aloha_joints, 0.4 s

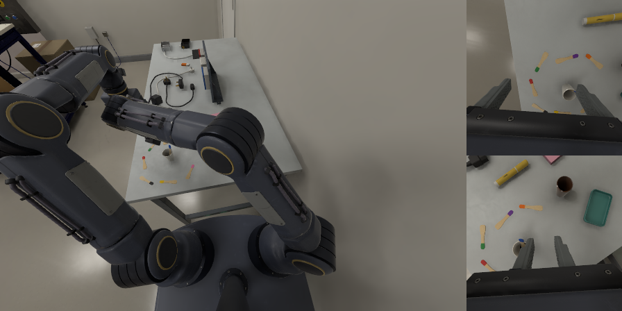R joints -61 61 -6 57 -31 81 84, 445 199 149, 36 -23 -91, -37 -92 8, 33. L joints 4 30 -4 65 -18 83 -6, 537 345 176, 0 0 -100, 0 -100 0, 110. Torso joints 417. Camera 43 -4 618, 55 -4 -84, -8 -100 0
[0.072, 0.517, -0.069, 1.141, -0.316, 1.444, -0.097, 1.00, -1.063, 1.067, -0.109, 0.990, -0.539, 1.407, 1.473, 0.30, 0.417]

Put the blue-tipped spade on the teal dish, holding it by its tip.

[0.070, 0.517, -0.069, 1.141, -0.316, 1.444, -0.095, 1.00, -1.171, 1.389, -0.204, 0.610, -0.585, 1.578, 1.671, 0.30, 0.417]
